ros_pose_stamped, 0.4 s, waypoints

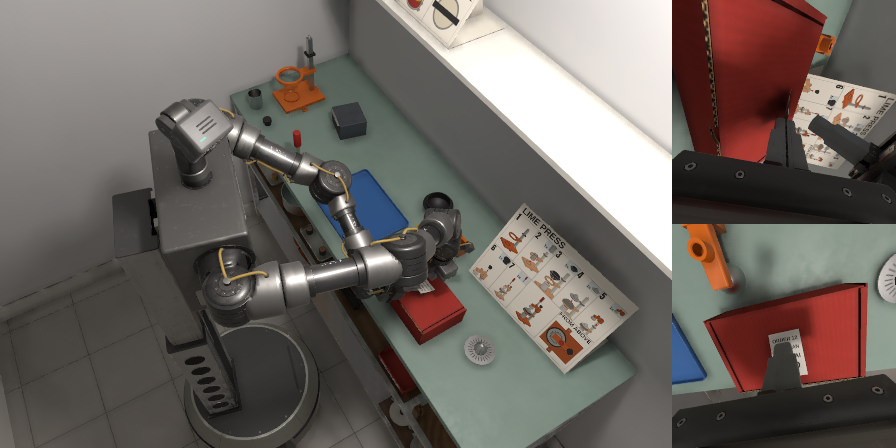R 631 -124 148, -1 7 -100, 24 -97 -7, 0. L 575 -132 124, 83 2 -56, 55 14 82, 0. Base. Camera 137 -813 1531, 16 56 -81, 96 -27 0
right_pose: {position: {x: 0.6313, y: -0.1244, z: 0.1481}, orientation: {x: -0.992, y: -0.123, z: 0.002, w: 0.033}}
right_gripper: {position: 0.0000}
left_pose: {position: {x: 0.5747, y: -0.1322, z: 0.1240}, orientation: {x: 0.575, y: 0.671, z: 0.314, w: 0.347}}
left_gripper: {position: 0.0002}
base: {forward: 0.0000, left: 0.0000, turn_left: 0.000}

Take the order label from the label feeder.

right_pose: {position: {x: 0.6317, y: -0.1230, z: 0.1478}, orientation: {x: -0.992, y: -0.123, z: 0.002, w: 0.033}}
right_gripper: {position: 0.0001}
left_pose: {position: {x: 0.5710, y: -0.1354, z: 0.1023}, orientation: {x: 0.576, y: 0.665, z: 0.319, w: 0.353}}
left_gripper: {position: 0.0000}
